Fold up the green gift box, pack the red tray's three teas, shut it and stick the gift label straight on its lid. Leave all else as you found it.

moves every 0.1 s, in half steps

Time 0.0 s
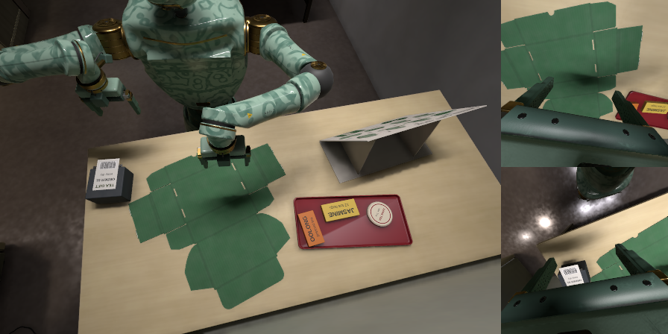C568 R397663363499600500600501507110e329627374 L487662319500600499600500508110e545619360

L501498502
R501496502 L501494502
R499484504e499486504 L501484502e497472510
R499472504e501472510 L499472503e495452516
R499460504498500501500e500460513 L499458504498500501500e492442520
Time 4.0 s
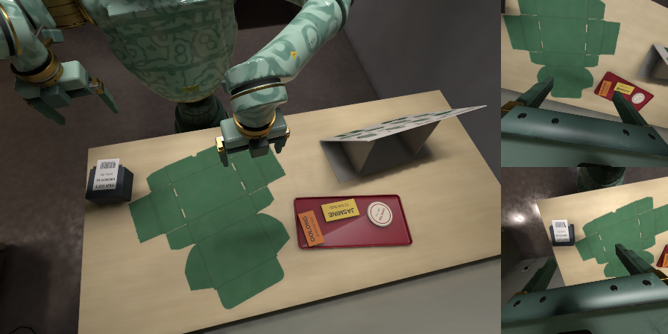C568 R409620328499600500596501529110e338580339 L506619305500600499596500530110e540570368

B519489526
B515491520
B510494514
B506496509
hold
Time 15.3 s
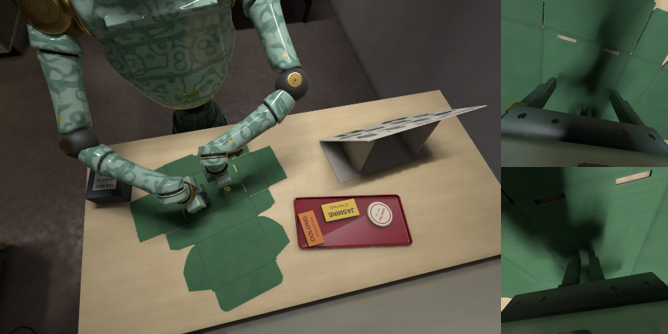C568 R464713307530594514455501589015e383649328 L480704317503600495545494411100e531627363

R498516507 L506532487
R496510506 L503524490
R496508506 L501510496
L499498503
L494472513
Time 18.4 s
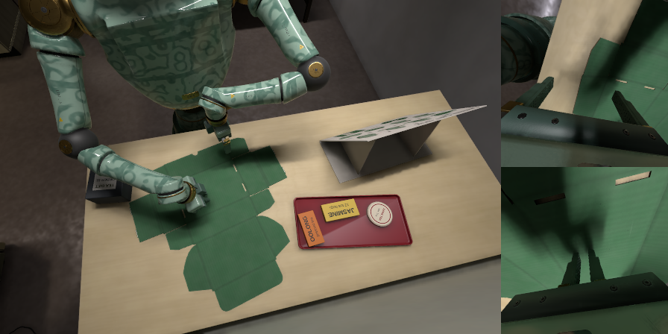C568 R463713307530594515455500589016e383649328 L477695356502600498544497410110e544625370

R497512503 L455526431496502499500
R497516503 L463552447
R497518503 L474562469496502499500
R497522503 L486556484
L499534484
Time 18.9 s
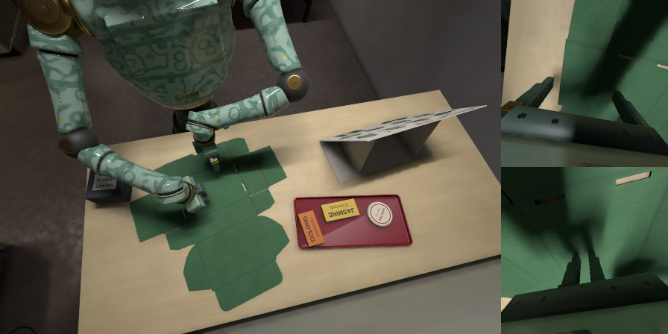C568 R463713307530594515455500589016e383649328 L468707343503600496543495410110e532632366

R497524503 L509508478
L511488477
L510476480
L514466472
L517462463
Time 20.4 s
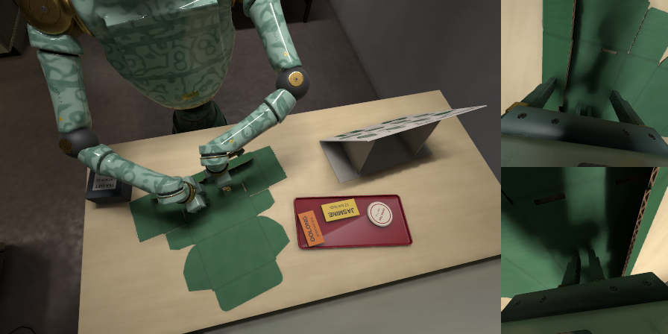C568 R463713307530594515455500589016e383649328 L481702316502600496542495409100e532628363

R497516503 L507538485
R498510505 L507542485
hold
R499510503 L506528492
L501504504
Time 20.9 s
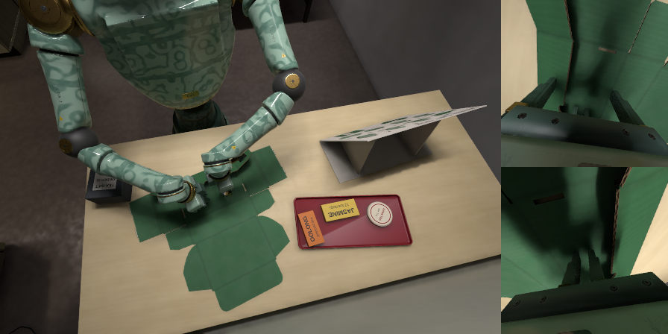C568 R463713307530594514455501589015e383649328 L481705315501600499541499409101e530629363

L494476519
L483456542
L477444563
L488444570
L506448572500500500497
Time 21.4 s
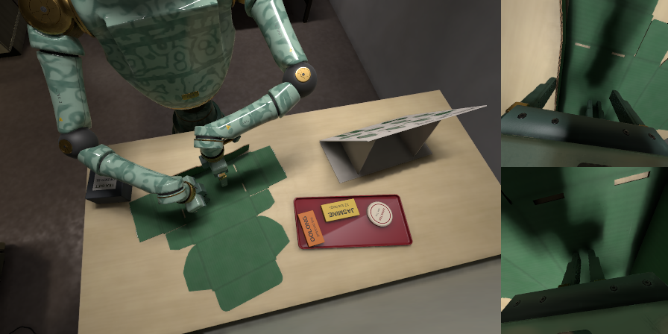C568 R463713307530594515455500589016e383649328 L477693327503600494542494410100e537623364

L523466579
L528486588504498501496
L529498592
L530500593504500501500
L531500591
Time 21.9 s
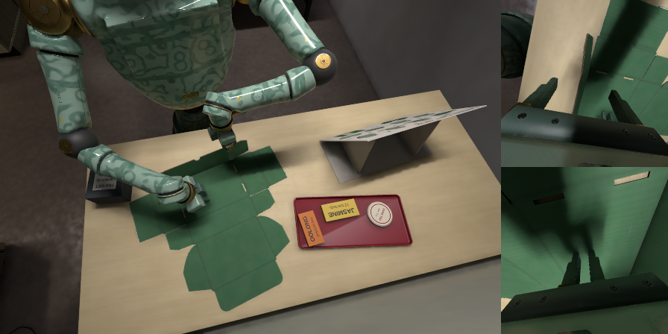C568 R463713307530594515455500589016e383649328 L484689350502600496543495410096e550619372

L531504591504500501500
L527514590
L523524585504500501500
L517530564504500501500
L510532541504500501500
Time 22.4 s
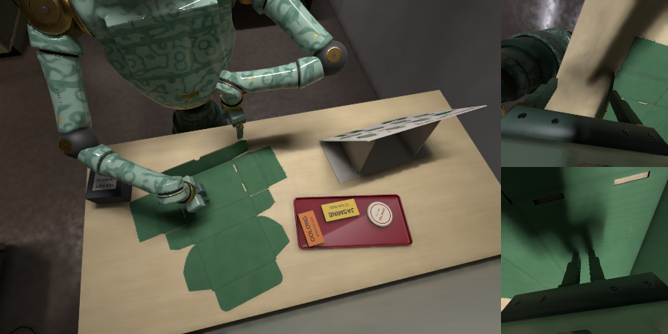C568 R463713307530594515455500589016e383649328 L490693371501600498543498410096e559623383

L505520520
hold
L500500500
hold
L498508501
L496538506
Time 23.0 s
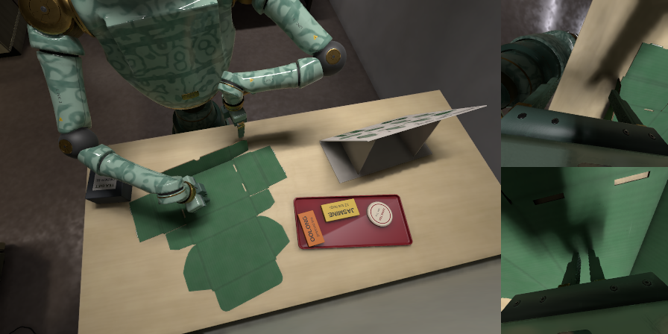C568 R463713307530594515455500589016e383649328 L491696374501600499543499410096e559625385

L495568510
L496568508
L501548497
L516524467
L527508438
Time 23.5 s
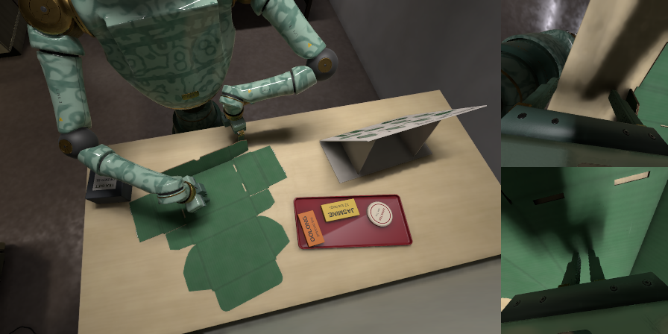C568 R463713307530594515455500589016e383649328 L490710374501600500543499410096e557633388

L529500429
L522498433
L508496438
L494494439
L477494444
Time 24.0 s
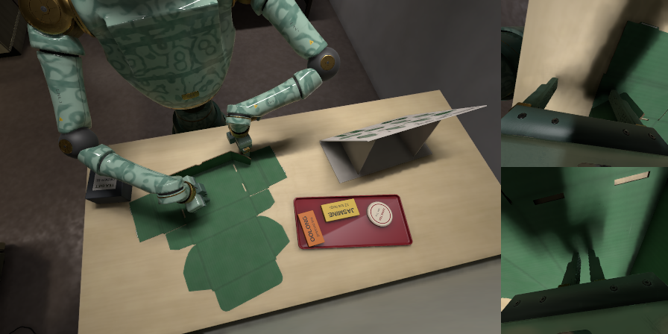C568 R463713307530594515455500589016e383649328 L495710355501600500543499410096e555629383

L463494453
L452494466
L446494478
L447494493
L451496498498502501460
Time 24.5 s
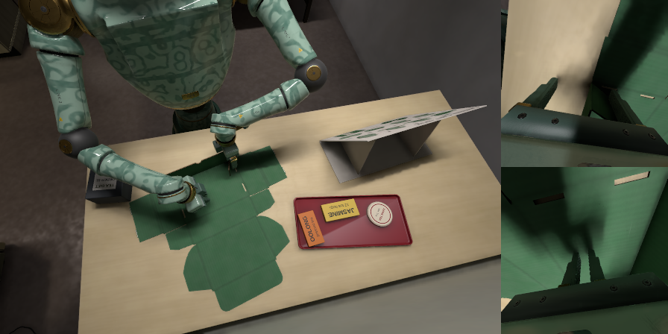C568 R463713307530594515455500589016e383649328 L483708347501600500543499410096e545630373

L458500487489502498500
L470504474481500494460
L488502470487500494460
L503500472495500498468
L507498483
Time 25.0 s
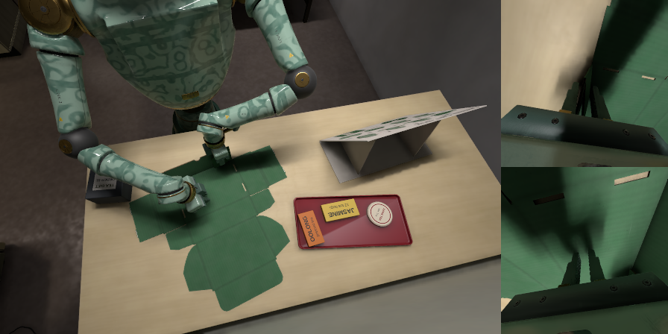C568 R463713307530594515455500589016e383649328 L477708341505599490542489410022e538631369

hold
hold
L500500500500500500490
L500500500500500500490
L500500500500500500496
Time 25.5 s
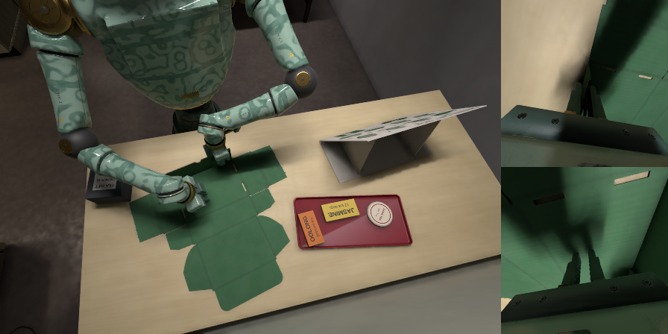C568 R463713307530594515455500589016e383649328 L478708340505599490542489410012e539631369

hold
R497502503500500500515
R493462504
R490418508501500502521
R487392511498500505500
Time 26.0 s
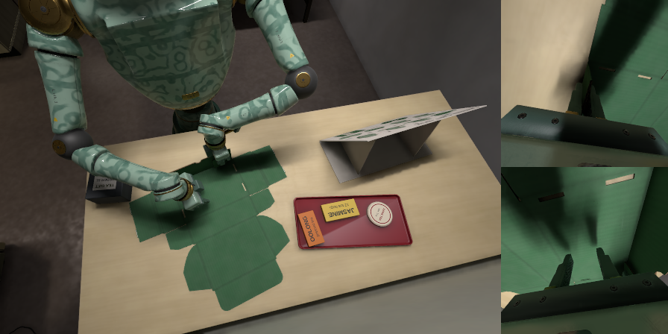C568 R462705308529594515455500589046e380646326 L478708340505599490543488410010e539631369

R476398517497500510515
R449422530496500512500
R422452544496500512515
R405478551496500512500
R400494555496500514515
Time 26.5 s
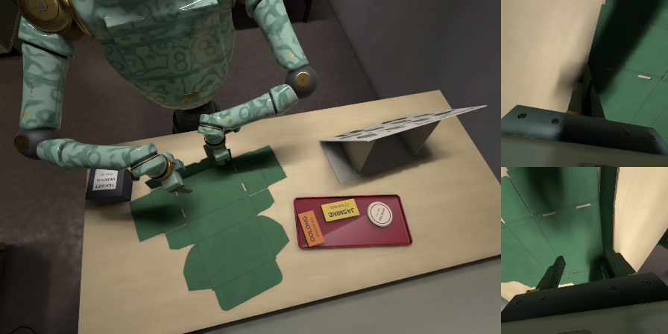C568 R447688316521597510456500590076e365637323 L478708340505599490543489410010e539631369

R400500555494502515500
R399502556494502515504
R399502556496500514500e422480537
R400504555496500514500
R404518554496500514500
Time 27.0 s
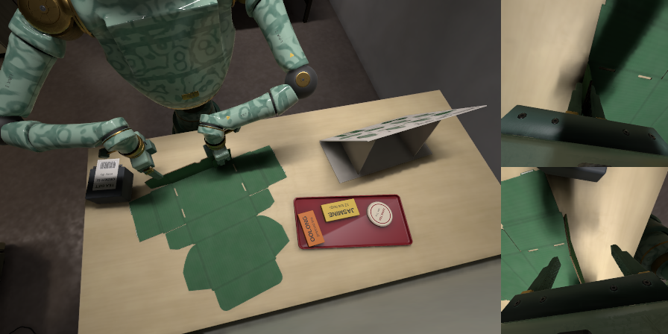C568 R423688329511599505456500590095e343631331 L478708340505599490543489410010e539631369

R411534549496500514500
R434544535494502515500
R460548520494502513500
R482562510
R495574504
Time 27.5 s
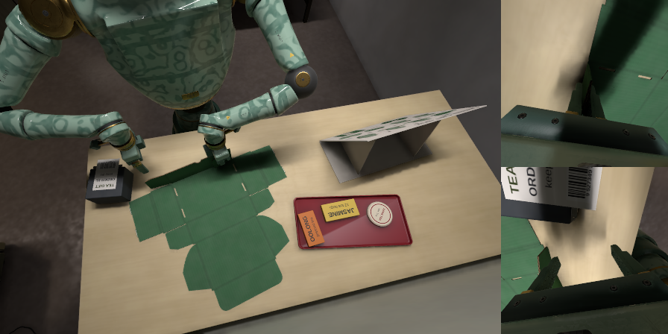C568 R405700338499600500457500590095e335631339 L478708340505599490543489410010e539631369

R500568500501500502500
R502546493
R514524468
R527506438
R534498431
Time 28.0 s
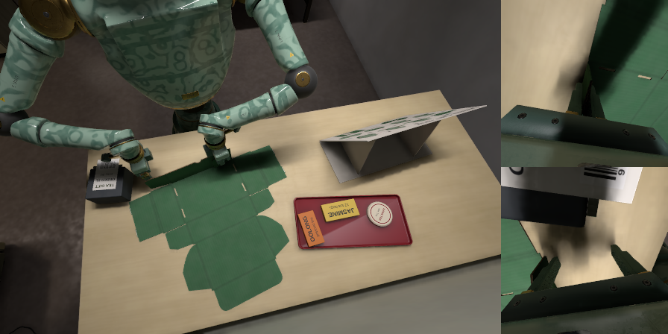C568 R408712332498600500457499590095e340637339 L478708340505599490543489410010e539631369

R535494442
R541494454
R551494464499500498500
R557494481
R558492497
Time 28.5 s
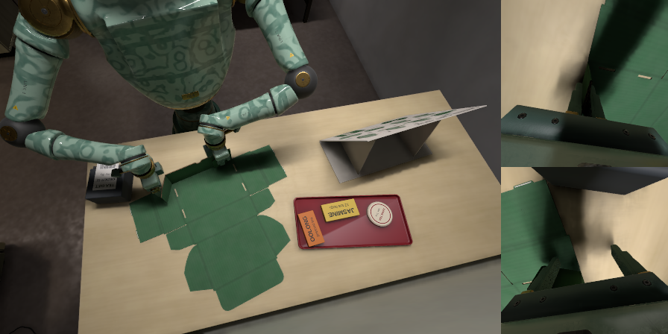C568 R420711320499600500457499590095e352641332 L478708340505599490543489410010e539631369

R556494515
R550494528
R539494535
R536496536497500499461
R537500523488500496500
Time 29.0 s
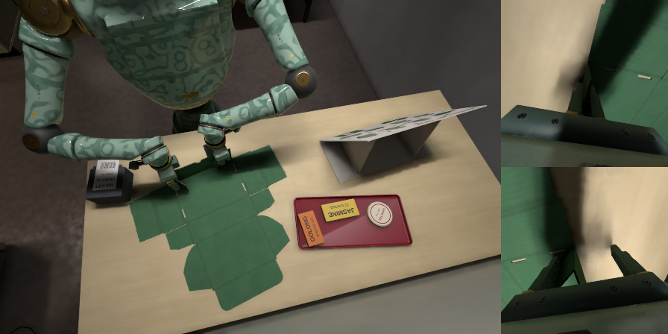C568 R433709327499600499458500591080e362645330 L478708340505599490543489410010e539631369

R537504504483498493460
R530500490487498494466
R517498482
R508498491499500498487
hold
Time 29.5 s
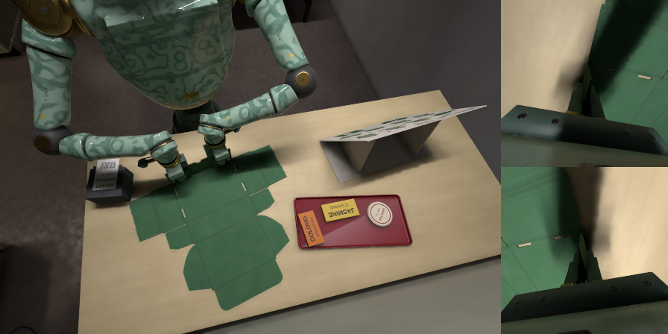C568 R440709325503599490457510590010e366647330 L478708340505599490543489410010e539631369

hold
R500500500
R500500500500500500497
R500500500500500500507
hold
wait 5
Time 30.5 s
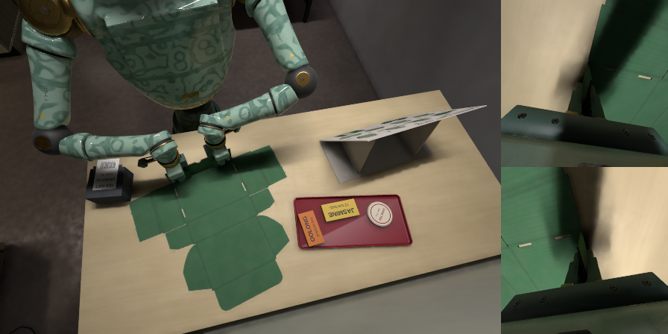C568 R440709325503599490458510590010e366647330 L478708340505599490543489410010e539631369

R500500500500498500540 L500500500500502500540
R500500500500498500540 L500500500500502500540
R498500501502500499540 L501500502500500500540
R499498503502500499540 L501500502500500500540
R501498502500500500540 L498500501500500500540
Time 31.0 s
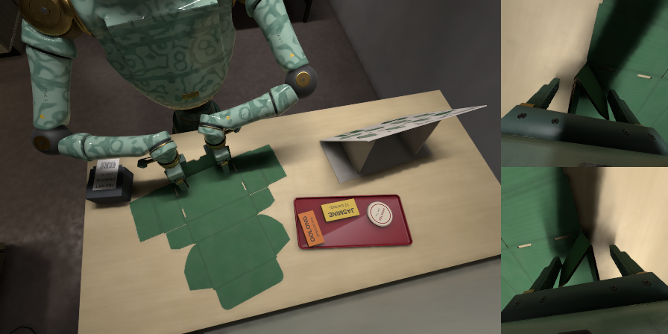C568 R439709325503599491457510590101e366647330 L478708340505599490542489410104e539631369

R500500500500500500520 L498500501500500500520
R500500500
hold
R506492494 L501492491
R515478482 L504478475
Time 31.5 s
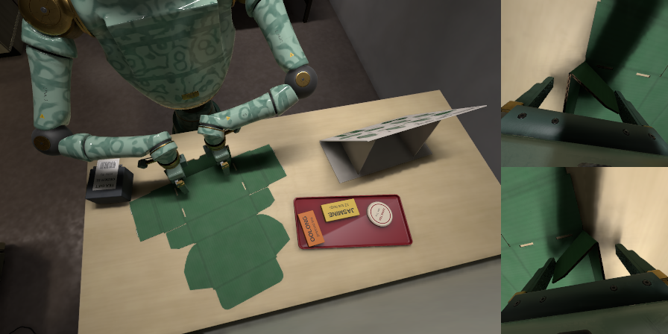C568 R440708324503600491457510590110e366647330 L478707339505599490542489410110e539630369

R516454480 L506454475
R508424491 L502426489
R502406493500506500500 L506408494500494500500
R499408484500516500500 L517408488501482502500
R500430456503534501500 L536430469503466503500
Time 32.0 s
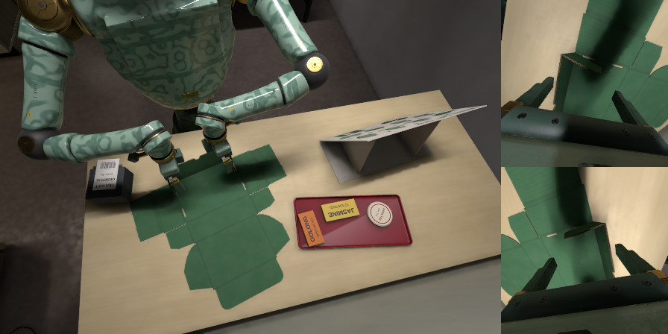C568 R442688319503599490466510593110e368637322 L481686334505599490550489414110e543618366

R505466427506554498500e512474479 L554468448504446505500
R506490407508566497500e517488488 L566494433503434508500
R506500401508570497500 L571502429503430508500
R507500403507568496500 L569504430502432506500
R505502403505568496500 L570506432502432506500
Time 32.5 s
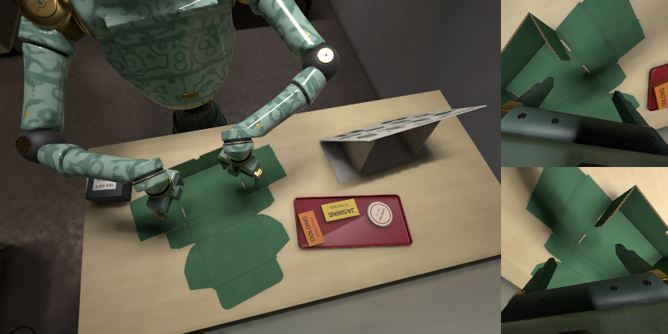C568 R444686293501600497526503596110e374632318 L499685317502600496591496459110e547613368

R505510403505570496500 L568512433503430508500
R504522408505570496500 L567524435503432508500
R501544423505570496500 L557546451502432506500
R495572447503570497500 L541572471502432506500
R492582469504564499500 L525582487499438504500
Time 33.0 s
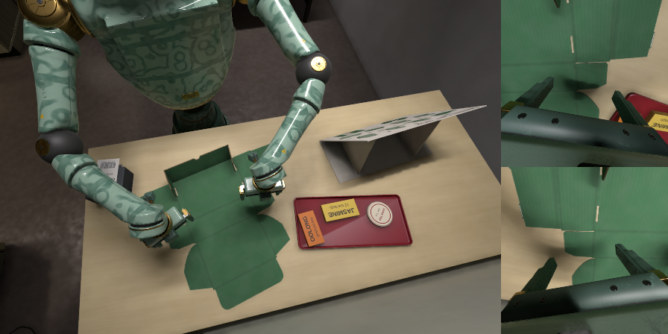C568 R444698274502600502579497561110e386632317 L515697304497600499597503522110e544619367

R492572482504552499500 L516572497499448504500
R493550492501534497500 L509550501499466503500
R497524497497514499500 L503522501500484500500
R498506501498504501500
hold
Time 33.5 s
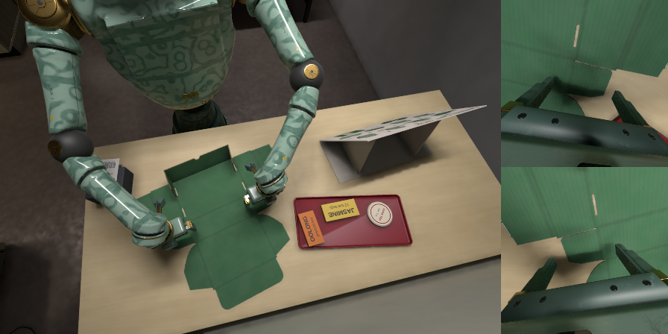C568 R443707272503600502591496542110e390636318 L516706303496600498590504543110e541625368

hold
L501500502
hold
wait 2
R501520502495498510500 L496516508
R501540504491498518500 L493532511
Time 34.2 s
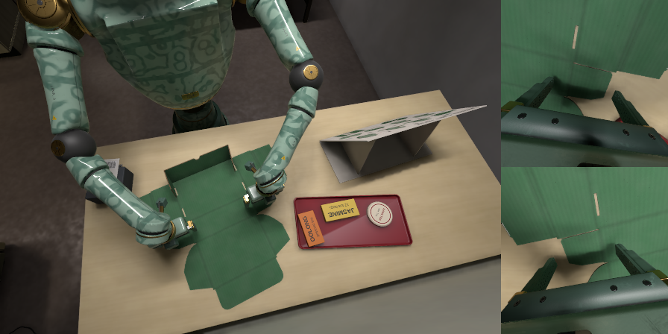C568 R443710272498600500590501543110e391636319 L516708305496600498590504543110e541625368

R503540503493498515500 L494532506
R501530502 L494520500
R498516501 L488508496
L485504494
L485504493
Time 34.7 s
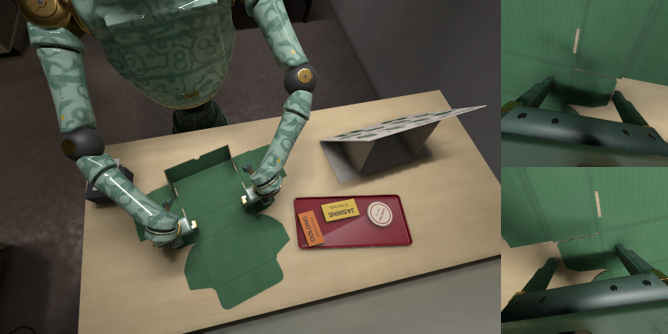C568 R443714272495600498590505544110e396637320 L514712305497600498590503543110e538628367

L485502493
L487498494
L490496495498500505500
L490492495
L490488495
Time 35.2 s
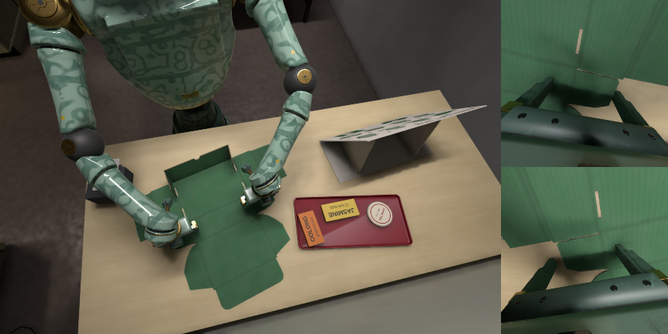C568 R443714272496600498590505544109e395637320 L514711304497600498590503543110e537628367

L490484495
L490482495
L487478494
L485474494
L480468492
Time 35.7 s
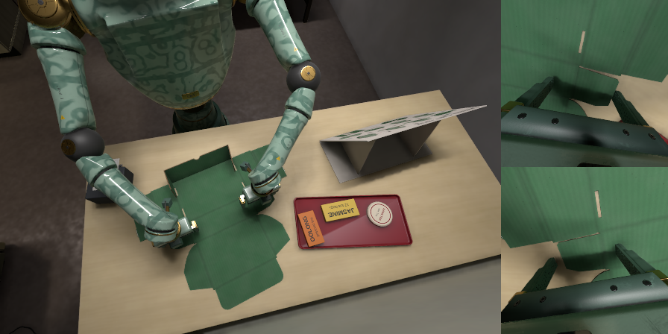C568 R443714272496600498590505544109e395637320 L513706304497600498590503543110e539626367

L477464489
L470460485
L463458483
L453464480
L448472478499500504482e471482478
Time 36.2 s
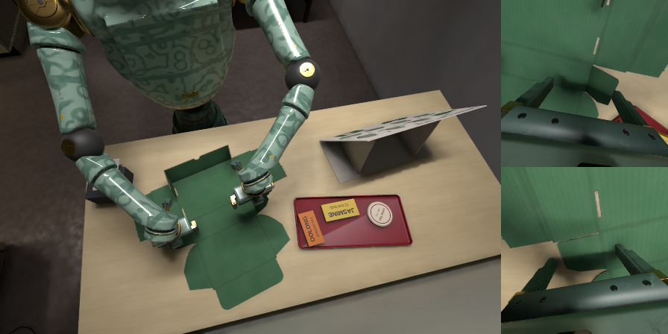C568 R443714272496600498590505544109e395637320 L505695300498600498590503543110e537620363

L446486478
L451504479498502505462
L458528483497502510500
L470546487494500515480
L486562496493500517500
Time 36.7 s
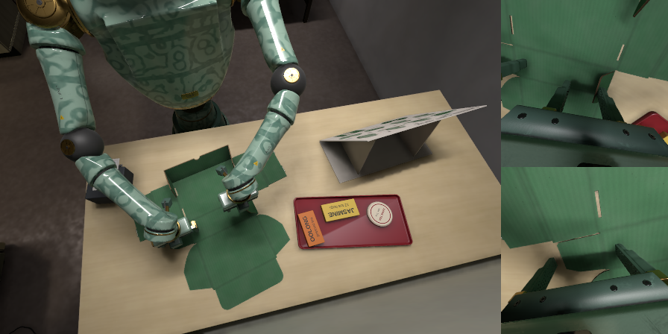C568 R443714272496600498590504544110e395637320 L494698295492600496590509543052e528621359

R499510503501500504500 L493562498493500515492
R501502504504500494500 L492548496493500511500
R506492504506500485500 L493542498496500508500
R508494504504500488500 L497532499
R508506506 L500520500
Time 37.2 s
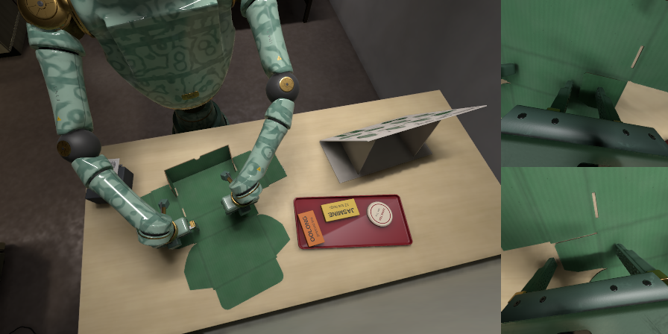C568 R444714273504600502590495544110e393638320 L493709294485599492589517542044e525629361

R513508506 L498510501
R512504504
R512502504
R512502504
R510498505
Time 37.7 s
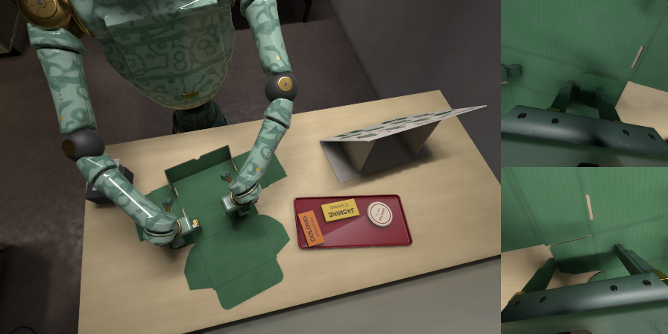C568 R446714274502600502590497544110e395638321 L493709294486599492589516542044e524629361

R510496505
R510492505
R510488505
R510486505
R510484505
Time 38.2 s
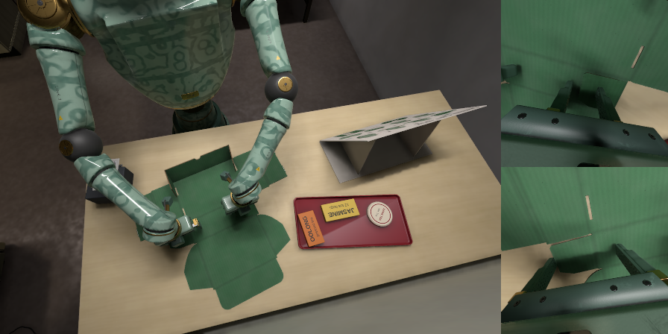C568 R446712274502600502590497544110e394638320 L493709294486599493589516542044e524629361

R512480504
R515474506
R518468509
R523464511
R528462514
